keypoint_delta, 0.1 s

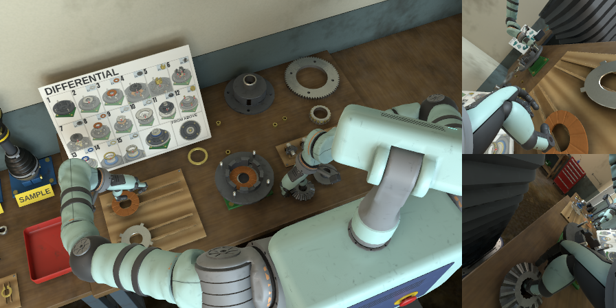R 167 1159 582, 19 98 8, -91 20 -35, 19, tips 13 17 104, 13 61 105, 5 37 63. L -291 1140 563, 8 100 3, -93 9 -36, 18, tips 14 -18 91, 14 -61 92, 5 -36 62. Base. Camera 1180, -1 85 52, 100 1 0

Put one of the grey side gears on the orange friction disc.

R501501499495502499503500502t500500500i500500500m500500500 L500500500496500498504500502t500500500i500500500m500500500 B500500500
